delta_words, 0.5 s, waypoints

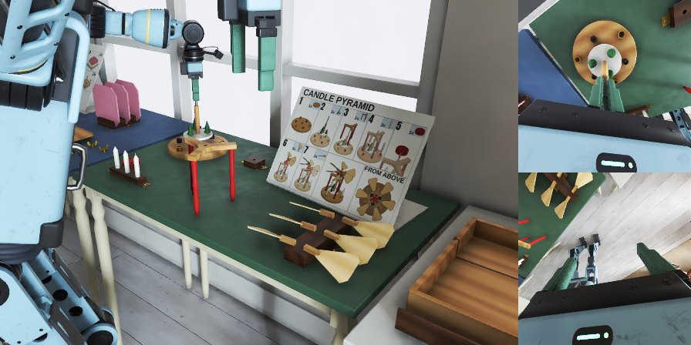R -11 157 712, 0 100 0, 34 0 -94, 110. L -209 423 1564, 0 100 0, 19 0 -98, 8. Base. Camera 613, 0 41 91, 100 0 0

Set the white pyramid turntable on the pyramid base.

R down 1 near 1 L down 12 cw 1 close 8 B500500500
